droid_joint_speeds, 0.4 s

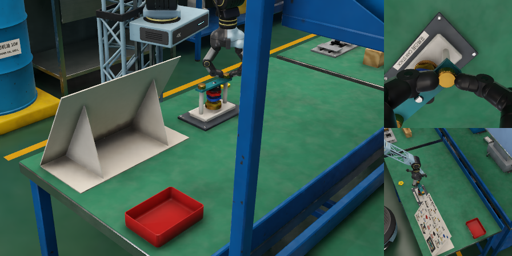R joints 59 26 26 113 -14 43 -52, 532 -357 977, 2 2 -100, 89 45 3, 19, tips 0 -24 157, 30 99 175, 0 18 159, -30 100 174. Torso joints 485. Base. Camera 1174 -1846 1640, -41 78 -47, 88 47 2

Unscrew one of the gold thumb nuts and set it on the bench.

[0.30, 0.12, 0.41, -0.03, -0.30, 0.11, -1.52, 0.97, 0.000, 0.000, 0.000, 0.000, -0.008, 0.002, 0.000, 0.000, 0.000, 0.000, -0.012, 0.006, 0.000, 0.000, 0.000, 0.000]
